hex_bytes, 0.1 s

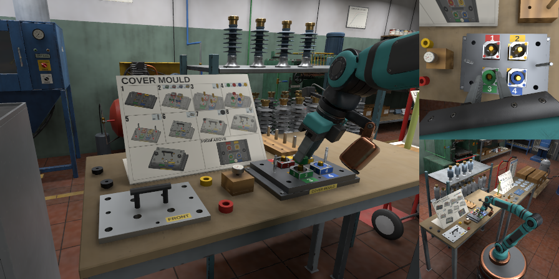R 240 229 615, -25 91 32, 79 0 62, 29. Base. Camera 315, 0 30 95, 100 -1 0

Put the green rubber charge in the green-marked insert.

800800800800800800C21800800800
